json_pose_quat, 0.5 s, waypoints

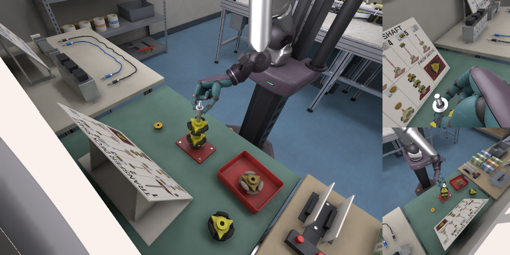R 516 58 214, 65 27 -71, 38 -92 0, 11, tips 15 28 124, 15 63 125, 7 45 63, -10 42 56, -22 41 51. Camera 852 410 655, -44 -51 -74, -79 61 4
{"arm": {"position": [0.516, 0.058, 0.214], "rotation": [0.073, -0.906, -0.182, -0.376], "gripper": 0.011, "thumb": [0.015, 0.028, 0.124], "index": [0.015, 0.063, 0.125], "middle": [0.007, 0.045, 0.063], "ring": [-0.010, 0.042, 0.056], "little": [-0.022, 0.041, 0.051]}}

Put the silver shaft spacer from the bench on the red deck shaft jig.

{"arm": {"position": [0.515, 0.058, 0.171], "gripper": 0.000, "thumb": [0.016, 0.039, 0.121], "index": [0.016, 0.054, 0.122], "ring": [-0.011, 0.042, 0.056], "little": [-0.021, 0.041, 0.051]}}
